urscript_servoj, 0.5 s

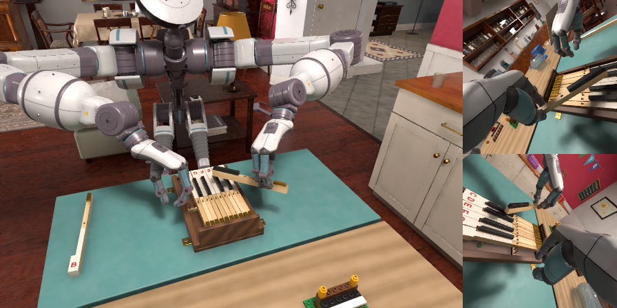R joints 140 47 -106 112 80 -37 0, 760 -46 101, 31 0 -95, 37 92 12, 21, tips 21 37 153, 30 78 155, 6 79 155. L joints 147 64 -113 119 68 -39 24, 755 217 125, 29 2 -96, -74 64 -21, 7, tips 22 -45 154, 31 -71 156, 6 -72 155. Torso joints 287. Base. Camera 1414 -12 651, -83 16 -54, 18 98 1
servoj([2.4395, 0.8154, -1.8524, 1.9580, 1.3968, -0.6399, 0.0000]) # right
rq_move(210) # right
set_thumb([0.021, 0.037, 0.153]) # right
set_index([0.030, 0.078, 0.155]) # right
set_middle([0.006, 0.079, 0.155]) # right
servoj([2.5730, 1.1234, -1.9665, 2.0755, 1.1788, -0.6779, 0.4215]) # left
rq_move(241) # left
set_thumb([0.022, -0.045, 0.154]) # left
set_index([0.031, -0.071, 0.156]) # left
set_middle([0.006, -0.072, 0.155]) # left
set_torso([0.287])
set_base([0.000, 0.000, 0.0000])

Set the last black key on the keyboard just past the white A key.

servoj([2.3846, 0.9923, -1.8016, 2.1739, 0.8749, -0.8499, 0.7980]) # right
rq_move(211) # right
set_thumb([0.022, 0.037, 0.154]) # right
servoj([2.5234, 0.8517, -1.9081, 1.8604, 1.7351, -0.6799, -0.2259]) # left
rq_move(255) # left
set_thumb([0.023, -0.065, 0.148]) # left
set_index([0.030, -0.059, 0.152]) # left
set_middle([0.006, -0.066, 0.152]) # left
set_base([0.000, 0.000, 0.0002])
